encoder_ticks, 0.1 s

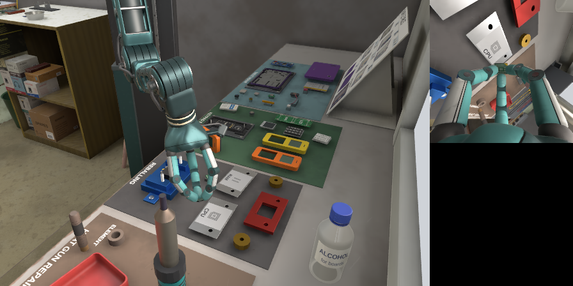R joints -26 12 96 12 -113 22, 467 204 71, 51 20 -84, 85 3 52, 12, tips 0 -17 153, 16 9 153, -7 4 152. Torso joints 835. Base. Camera 982 251 518, -85 -2 -53, -2 100 0
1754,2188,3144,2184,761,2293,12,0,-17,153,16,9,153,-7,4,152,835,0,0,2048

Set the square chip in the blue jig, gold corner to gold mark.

1743,2177,3159,2137,762,2186,0,0,-14,152,13,8,151,-6,3,151,835,0,0,2048
